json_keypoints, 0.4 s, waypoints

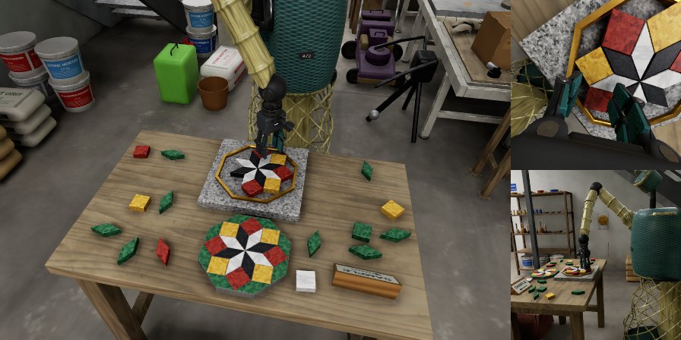R 547 -170 84, -1 0 -100, 50 -86 0, 55. Base. Camera 1458 -282 852, -72 5 -69, 6 100 1
{"arm": {"points": [547.8, -169.2, 204.0, 528.4, -137.4, 84.0, 566.0, -202.1, 84.1]}, "base": [0.0, 0.0, 0.000]}

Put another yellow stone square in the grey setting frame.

{"arm": {"points": [637.1, -31.8, 207.7, 613.4, 4.8, 87.6, 660.4, -69.4, 87.8]}, "base": [-0.1, 0.0, -0.001]}
